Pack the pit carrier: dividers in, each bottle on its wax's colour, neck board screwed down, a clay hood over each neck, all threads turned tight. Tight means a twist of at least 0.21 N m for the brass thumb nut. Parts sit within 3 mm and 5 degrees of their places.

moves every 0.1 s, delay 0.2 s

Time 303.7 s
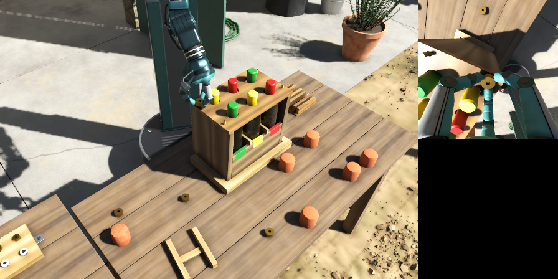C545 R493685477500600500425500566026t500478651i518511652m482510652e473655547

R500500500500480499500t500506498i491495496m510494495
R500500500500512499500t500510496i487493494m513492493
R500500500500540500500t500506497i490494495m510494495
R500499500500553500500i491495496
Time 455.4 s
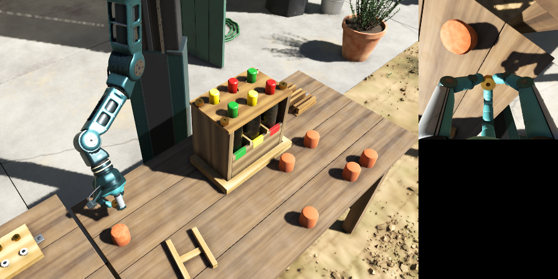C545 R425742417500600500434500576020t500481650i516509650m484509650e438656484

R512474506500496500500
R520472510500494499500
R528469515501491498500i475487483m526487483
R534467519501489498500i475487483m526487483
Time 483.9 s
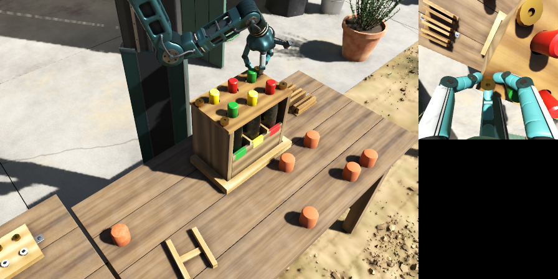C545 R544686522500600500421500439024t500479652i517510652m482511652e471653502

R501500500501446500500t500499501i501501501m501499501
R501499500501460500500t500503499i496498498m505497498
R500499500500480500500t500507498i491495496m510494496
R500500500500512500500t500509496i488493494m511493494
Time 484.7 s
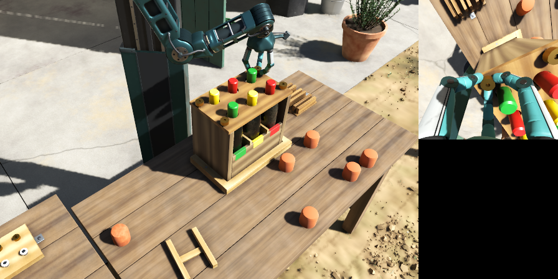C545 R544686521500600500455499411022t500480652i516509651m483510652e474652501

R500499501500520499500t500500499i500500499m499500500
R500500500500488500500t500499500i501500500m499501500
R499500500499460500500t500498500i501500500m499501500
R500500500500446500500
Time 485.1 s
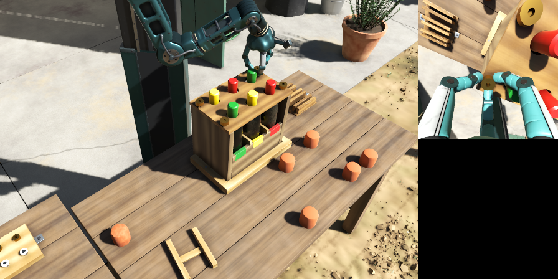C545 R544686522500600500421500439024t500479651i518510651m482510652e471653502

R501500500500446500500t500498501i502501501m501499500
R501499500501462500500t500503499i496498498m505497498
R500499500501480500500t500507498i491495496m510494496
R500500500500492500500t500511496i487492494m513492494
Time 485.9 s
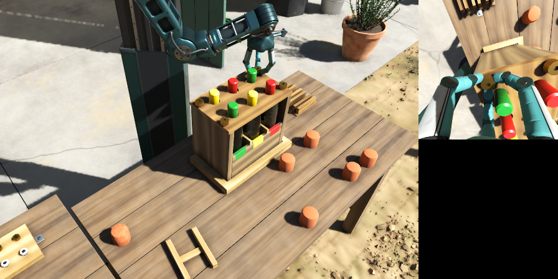C545 R544686522500600500492500400022t500480651i516509651m483510652e480649501

R500500500500521500500
R500500500500540500500
R499500500500552500500i493496497
R499500500500553500500t500503499i495497498m506496497
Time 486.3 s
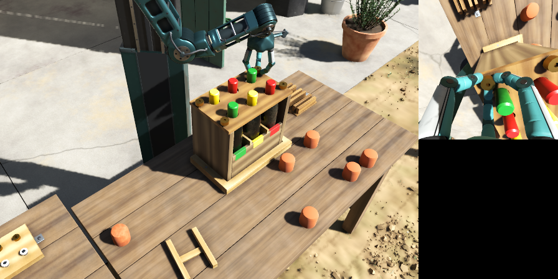C545 R544686521500600500472500404022t500480651i516509651m483510652e476651501

R500500500500540499500t500501499i498499499m502499499
R500500500500520499500t500499500i501500500m499500500
R500500500500488500500m499501500
R499501500500459500500t500499500i501501500
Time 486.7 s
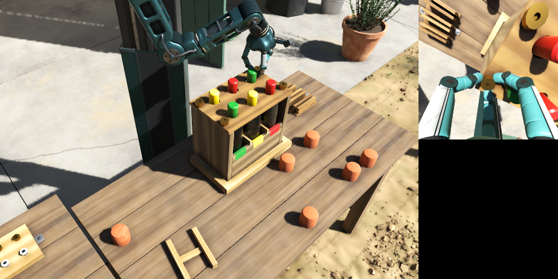C545 R544686521500600500420500440023t500480651i517510651m482510652e470653502

R500501500500446500500
R501500500500446500500t500498501i500500501m499501501
R501499500500459500500t500501500i497498499m503498499
R500499500500480500500t500505498i491495496m509495496
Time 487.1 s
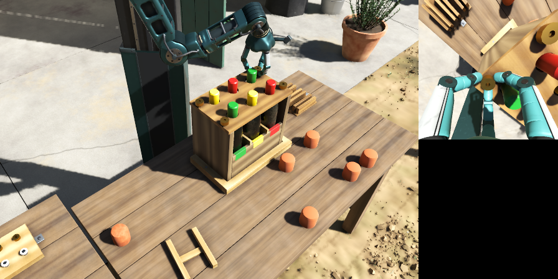C545 R544686521500600499464500407026t500478651i518511651m482511652e477651501

R499500500500513501500t500510496i487493493m514492493
R499500500500541501500
R499499500500554500500i490494495
R499499501500554499500t500505498i492495497m509495496
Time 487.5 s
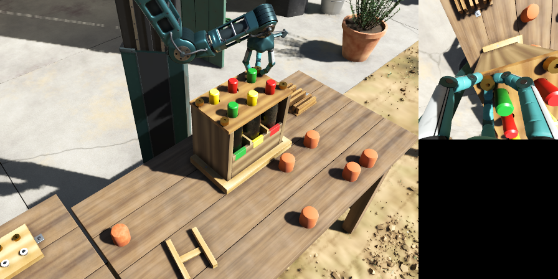C545 R544686521499600499474499404022t500480651i516509651m483510651e476651501

R500499501500541499500t500502499i497498499m503498499
R500499501501521499500t500499500i501500500m499500500
R500499500500488499500t500499500
R500500500499460500500
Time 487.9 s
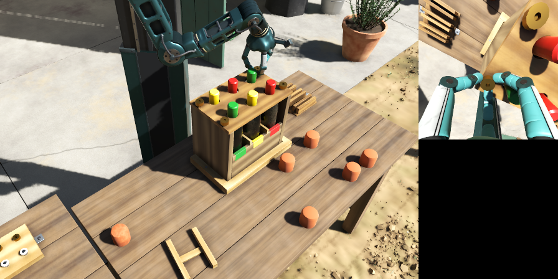C545 R544686521499600500420499439023t500479651i516510651m483510652e470653502

R500500500500446500500
R501500500501446500500t500499501i500500501
R501499500501460500500t500503499i495497498m506497498
R500500500500480500500t500507497i489494495m511494495
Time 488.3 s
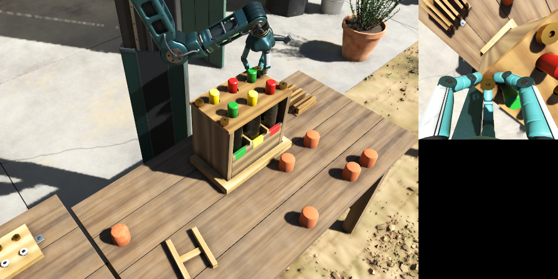C545 R544686521500600500465500406025t500478651i518510651m482510652e477651501

R500500500500512500500t500507497
R500500500500540500500t500504499i493496497m507496497
R499500500500555500500m508496496
R499499501500554500500t500503499i495497498m506497497
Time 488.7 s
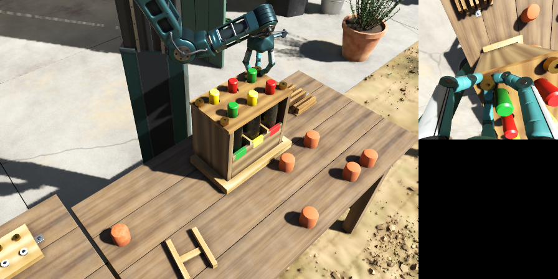C545 R544686521500600500474500403022t500480651i516509651m483510651e476651501

R500500501500540500500t500501499i498499499m502499499
R500500501500520499500t500500499i500500499m499500500
R500500500500488499500t500499500
R500500500499460500500
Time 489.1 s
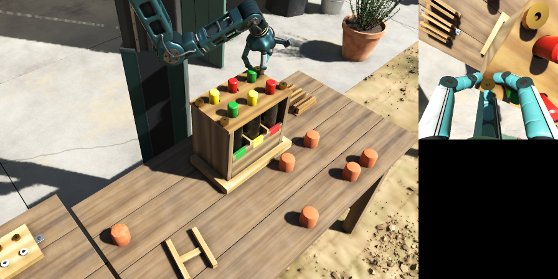C545 R544686521500600500420500439023t500479651i517510651m483510651e470653502

R500500500499446500500i499500500
R501500500500446500500t500498501i501501501
R501499500501460500500t500502500i497498499m504498499
R501499500501480501500t500506498i491495496m509495496
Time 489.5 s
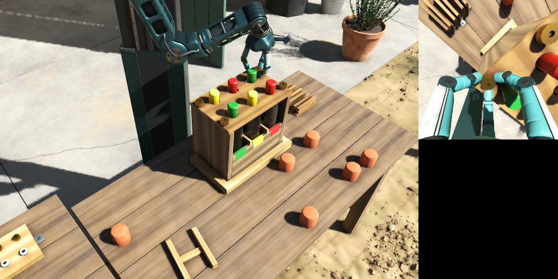C545 R544686521500600499465499406025t500478651i518510651m482510651e477651501

R500500500500512501500t500509496i488493494m512493494
R500500500500541500500t500504498i494496497m507496496
R499500500500555500500m508496497
R499499500500554499500t500502499i496498498m506497497
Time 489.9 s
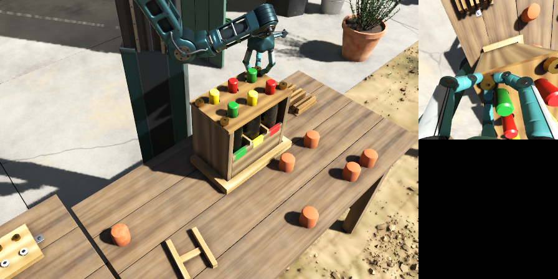C545 R545686521499600500474499403022t500480651i516509651m483510651e476651501

R500499501500540499500t500501499i498499499m502499499
R500499501500520499500t500501500i500500499m499500500
R500500500500488500500t500499500i500500499
R500500500499460500500t500499500i499500500
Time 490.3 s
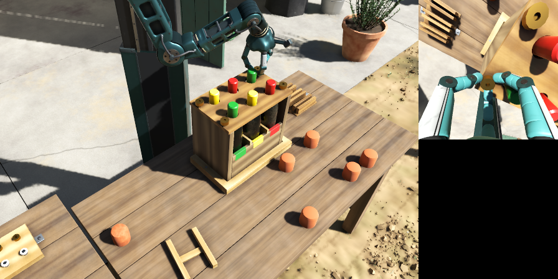C545 R544686521500600500420500440024t500479651i517510651m483510651e470653502

R500500500500446500500
R500500500500446500500t500498501i502501501
R501499500501459500500t500501500i497499499m504498498
R501500500500479500500t500506498i492496496m509495496
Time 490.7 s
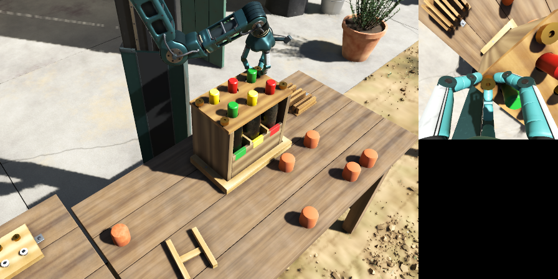C545 R544686521500600499464500407026t500478651i518510651m482510651e477651501

R500500500500512500500t500509497i489493495m512493495
R499500500500541500500t500506498i492496497m509495496
R499500500500555500500t500503499i495497498m507496497
R499499500500554500500t500502499i496498498m505497497
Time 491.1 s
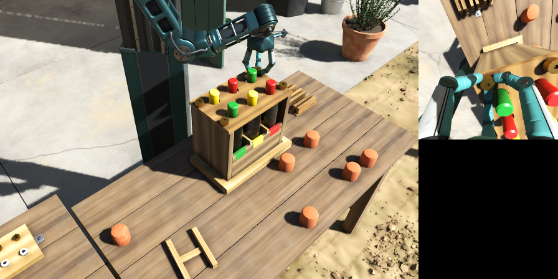C545 R544686521500600500474500403022t500480651i516509650m483510651e476651501

R500500501501540500500t500501499i499499499m502499499
R500500501501520499500t500500499i500500499m499500500
R500499500500488500500
R500500500499460500500i499500500
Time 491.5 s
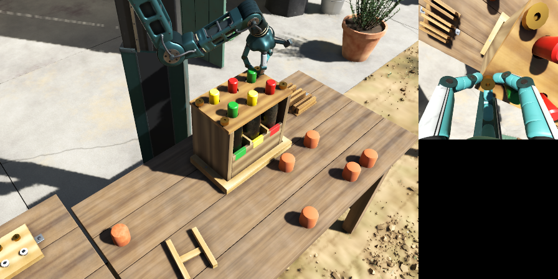C545 R544686521500600500421500439023t500479651i517510651m483510651e470653502

R500500500499446500500t500501500
R500500500500446500500t500497502i502501502m499500501
R501500500501460500500t500500501i498499500m504498499
R501500500501480500500t500504499i492496497m508495497
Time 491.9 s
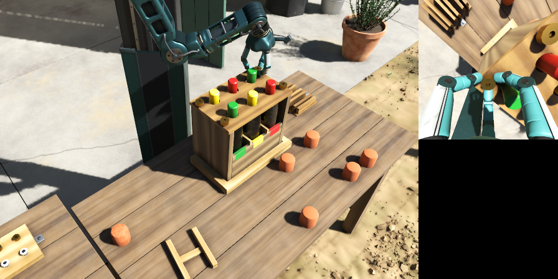C545 R544686521500600499465499406025t500479650i518510651m482510651e477650501

R500500500500512500500t500510496i487493494m513492494
R500499500500541500500t500507497i491495495m510494495
R499499500500555500500t500503499i494497497m508495496
R499499500500554500500t500502499i496498498m506496497
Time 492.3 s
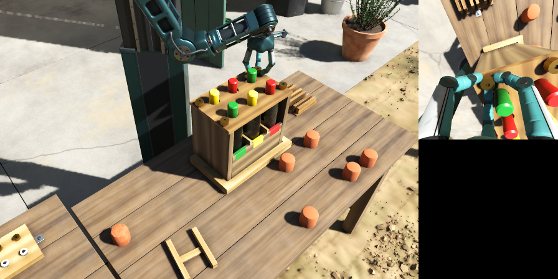C545 R545686521500600500474500403022t500480651i516509651m483510651e476651501

R500499501500540499500t500501499i498499499m502499499
R500499501500520499500t500500499i500500499m499500500
R500499500500488500500t500499500i501500500
R500500500500460500500
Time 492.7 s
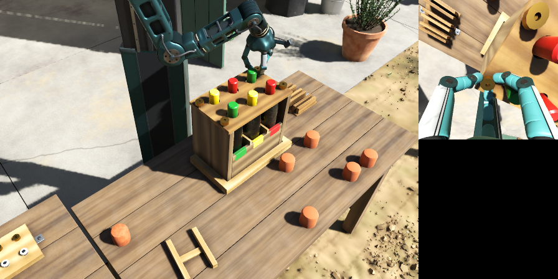C545 R544686521500600500420500439023t500479651i517510651m483510651e470653502

R500500500500446500500
R500500500500446500500t500496502i500500502m498501501
R501499500500461500500t500500501i498499499m503498499
R500500500500480500500t500505498i492495496m508495496
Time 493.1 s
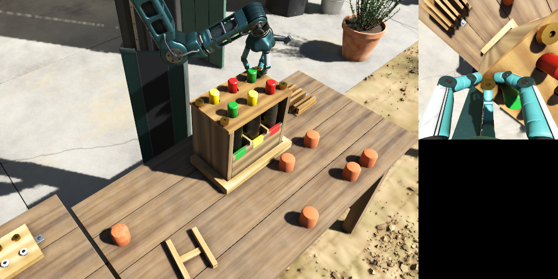C545 R544686521500600499465499406026t500478651i518510651m482511652e477650501

R499500500500492500500t500511496i487492493m514492493
Rm513493494
R500499500t500506498i491495496m510494496
Ri491495496
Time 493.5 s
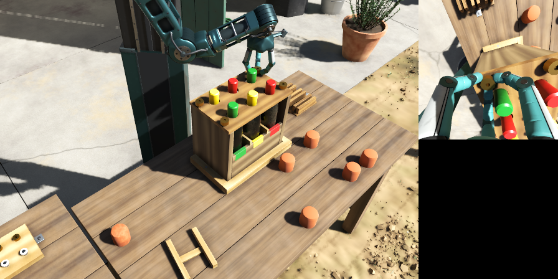C545 R544686521500600500493500400022t500480651i516509651m484509651e480649501

Rm510494495
Ri490494495
R500500500500512500500
R500500500500532500500
R499500500500547500500t500507497m511494494
R499500500500554500500m512494494
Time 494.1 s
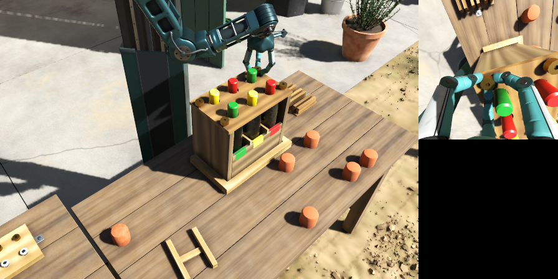C545 R544686521500600499480499402022t500480651i516509651m483510651e477651501

R500500501500547499500t500503499i495497498m506497498
R500500501500532499500t500499500i499500500m500500501
R500500500500504499500i501500500m499500500
R500501500500472500500t500498500m499501500
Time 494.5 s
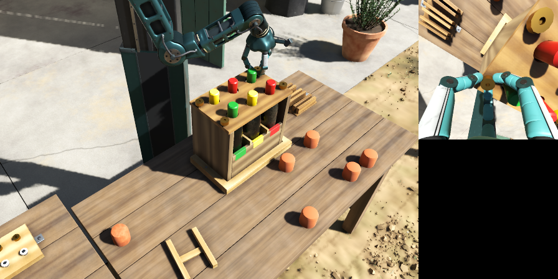C545 R544686521500600500422500437022t500480651i516509651m483510652e470653502

R500501500500451501500i500500499
R501500500500444500500
R501499500500452500500t500500501i502501501
R500499500500468500500t500502499i496498499m505497498
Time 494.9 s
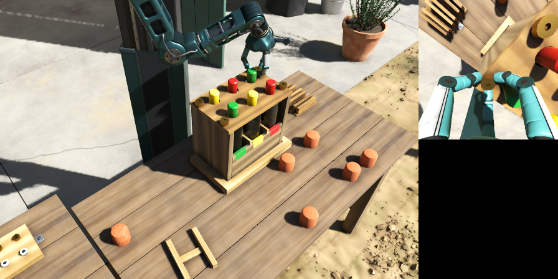C545 R544686521500600499455499410026t500477651i518510651m482511652e476651501

R500500500500496500500t500506498i491495497m510494496
R500500500500528500500t500508497i489494495m511493495
R499500500500549500500t500505498i493496497m508495496
R499500500501556500500
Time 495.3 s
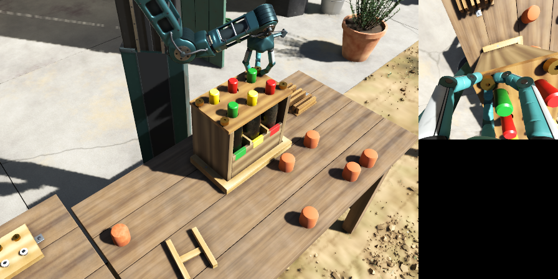C545 R545686521500600499482499402023t500479651i516509651m483510652e478650501

R500500501501548500500t500502499i497498499m504498498
R500499501500532499500t500501500i499500500m500500501
R500500501500505499500t500499500i501500500m499500500
R500500501500473500500t500499500
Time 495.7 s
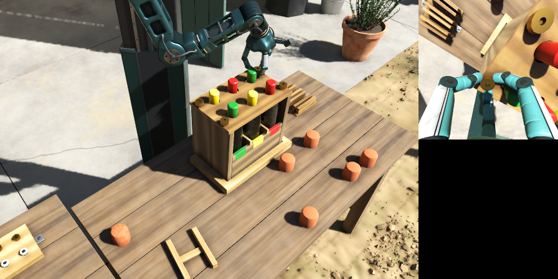C545 R544686521500600500423500437023t500479651i516509651m483510652e470653502

R500500500499451500500
R501500500500444500500
R501500500500452500500t500499501i501501500m499500500
R501499500501468500500t500502500i496498499m504497499
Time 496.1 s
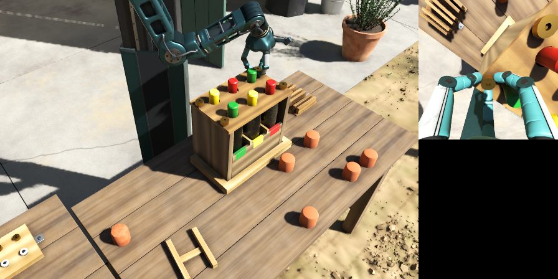C545 R544686521500600499456499410025t500478651i518510652m482510652e476651501

R500500500500496500500t500506498i491495496m510494496
R499500500500528500500t500509496i487493494m513492493
R499500500500549500500t500504498i493496497m508495496
R499499500500556500500
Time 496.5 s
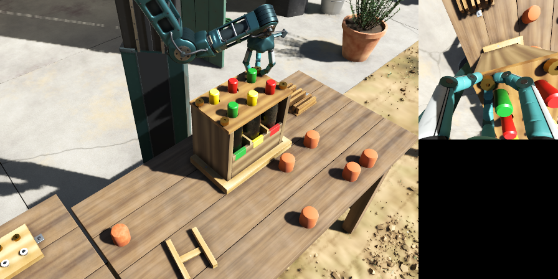C545 R545686521500600500482500402023t500479651i516509651m483510652e477651501

R500499501500549500500t500502500i497498499m504498499
R500499501500533499500t500501500i499500500m500500501
R500499501500505499500t500499500i501500500m499500500
R500500500500473500500
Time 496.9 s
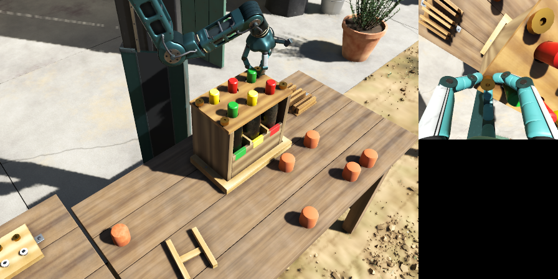C545 R544686521499600500422499437023t500479651i516509651m483510652e470653502

R500500500500451500500i500500499
R500500500500444500500
R501500500500452500500t500498501i501500501
R501500500501468500500t500502500i495497499m505497498
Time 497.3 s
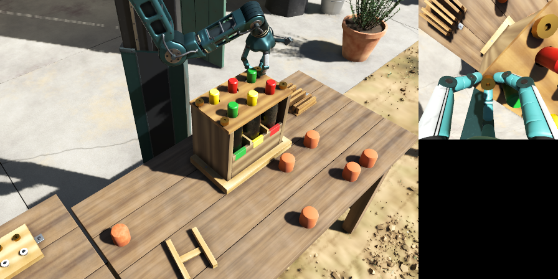C545 R544686521500600499456500410026t500478651i518510651m482511652e476651501

R500500500500496500500t500506498i490494496m510494496
R500500500500528500500t500509496i487493493m513492493
R499499500500549500500t500505498i493496496m508495496
R499499500500556500500
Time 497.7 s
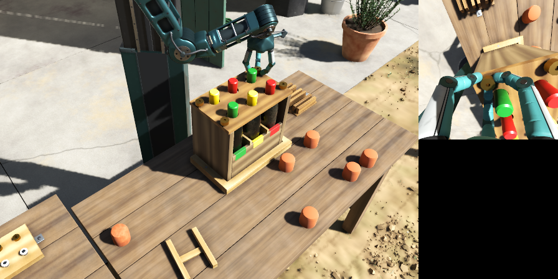C545 R544686521500600499482499402023t500479651i516509651m483510652e477651501

R500499500500548500500t500502499i497498498m504498498
R500499501500533499500t500501500i499500500m500500501
R500499501500505499500t500499500i501500500m499500500
R500499500500472500500m499501500
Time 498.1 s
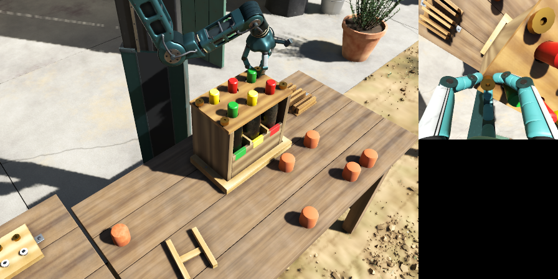C545 R544686521499600500423499437023t500479651i517510651m483510651e470653502

R500500499500451500500
R500500500500444500500
R501500500500452500500t500498501i501501501
R501499500500468500500t500502499i496497498m505497498
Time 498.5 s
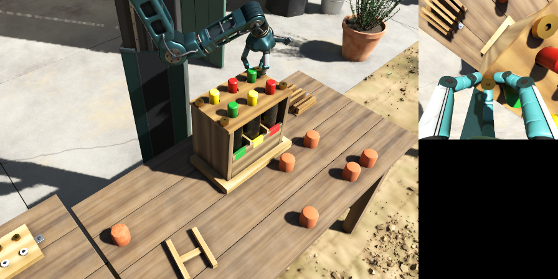C545 R544686521500600500455500411026t500478651i518510651m481511652e476651501

R500500500500496500500t500506498i490494496m510494496
R499500500500528500500t500508497i489494495m511494495
R499500500500549500500t500505498i493496497m508495496
R499500500500556500500
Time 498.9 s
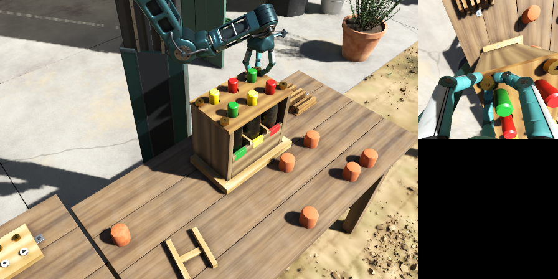C545 R545686521500600499483499402023t500479651i516509651m483510651e478650501

R500499501501549499500t500502499i497498498m504498498
R500499501501533499500t500501500i499500500m500500501
R500499501500505499500t500499500i501500500m499500500
R500500500499473500500
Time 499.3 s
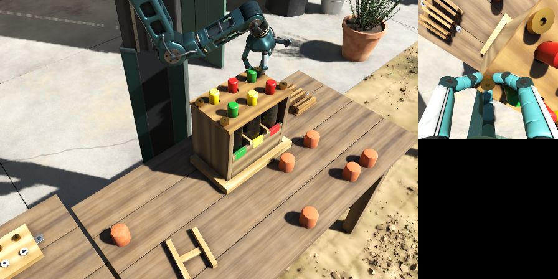C545 R544686521500600500422500437023t500479651i516510651m483510651e470653502

R500500500499451500500
R501500500500444500500
R501500500501452500500t500499501i501501501m499501501
R501500500501468500500t500501500i496498499m504498499
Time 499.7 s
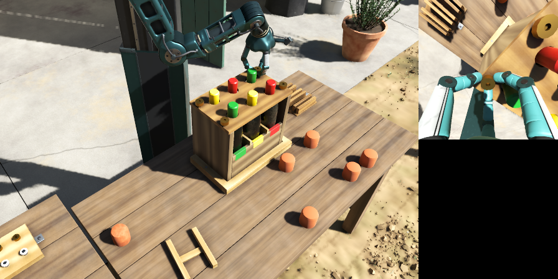C545 R544686521500600499456499410025t500478651i518510652m482510652e476651501

R500500500500496500500t500506498i491495496m509495496
R499500500500528500500t500509496i487492493m513492493
R499499500500550500500t500507497i491495495m510494495
R499499500500557500500t500504499i493496497m508495497
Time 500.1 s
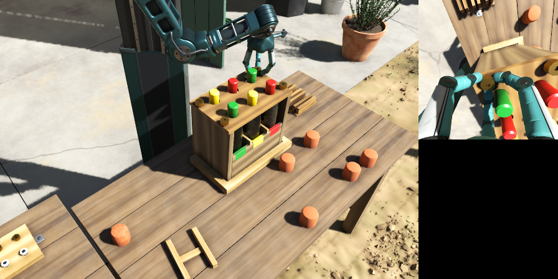C545 R545686521500600500483500402023t500479651i516509651m483510652e477651501

R499499501500548500500t500502500i497498499m504498499
R500499501500532499500t500501500i500500501m500500501
R500499501500505499500t500499500i501500500m499500500
R500499500500473500500
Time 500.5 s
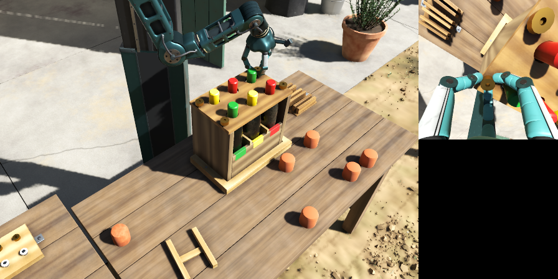C545 R544686521500600500423499436023t500479651i516509651m483510652e470653502

R500500500500452500500
R501500500500444500500t500500499
R501500500500453500500t500498501i501500500
R501500500500471500500t500502499i495497498m505497498
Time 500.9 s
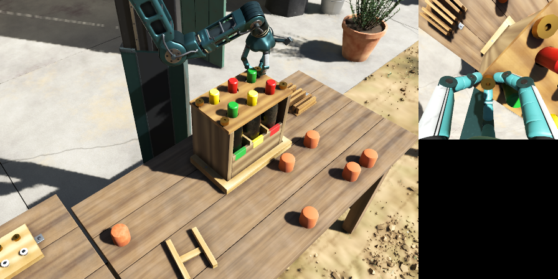C545 R544686521500600500455500411026t500478651i518510652m482511652e476651501

R500500500500487500500t500507498i490494496m510494496
Rt500510496i487493494m513492493
Rt500505498i492496496m508495496
R500499500500500500500
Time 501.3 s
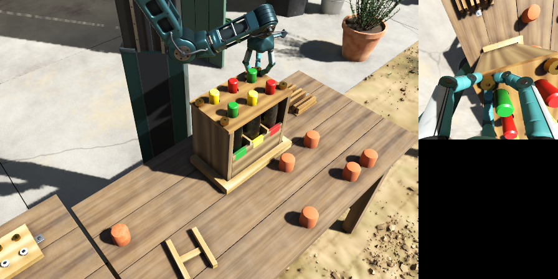C545 R544686521500600500492500400023t500479651i516509651m483510652e480649501

hold
R500499500500511500500t500506498i491495496m509495496
R500500500500532500500i490495495m510494495
R499500500500548500500
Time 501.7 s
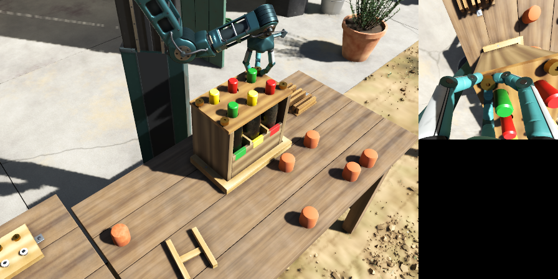C545 R544686521500600500487500401022t500479651i516509651m483510651e479650501

R499500500500554500500i491495496
R500500500500547499500t500503499i495497498m505497498
R500500500500532499500t500501500i499500500m499500500
R500500500500504499500t500499500i501500500
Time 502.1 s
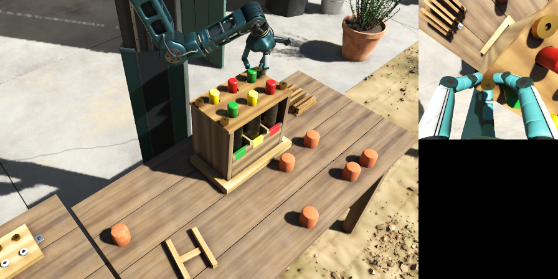C545 R544686521500600500426500433022t500480651i516509651m483510652e471653502

R500500500500472500500t500499500i501501500m499501500
R500500500499451501500
R500500500500444500500
R501500500501452500500t500499500
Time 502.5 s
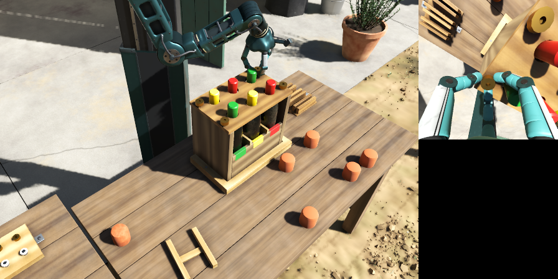C545 R544686521500600499446499416026t500478652i518510652m481511652e473652502

R501500500501468500500t500505498i493496497m507496497
R500500500500495500500t500511496i485491493m515492493
R499500500500528500500t500513495i483490491m518490491
R499500500500549500500t500509496i488493494m513492493
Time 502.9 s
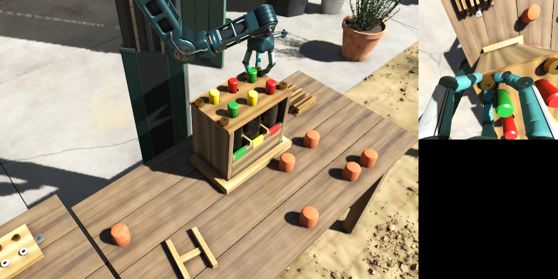C545 R545686521500600500488500401022t500480651i516509651m483510651e480650501

R499499500500556500500
R499499500500549500500t500504498i494497497m507496497
R500499501500533499500t500501500i499500500m500500501
R500499501500505499500t500499500i501500500m499500500
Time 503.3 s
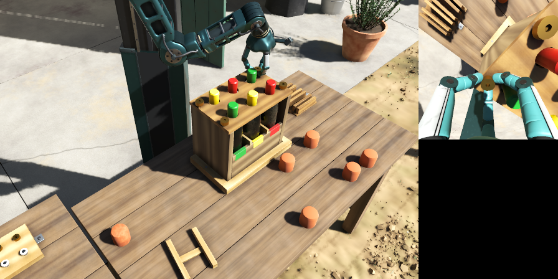C545 R544686521500600500426500433022t500480651i516509651m483510651e471653502

R499500500500473500500t500499500i501500500m499501500
R500501500500451500500
R501500500500444500500
R501500500500452500500i498499499m502499499
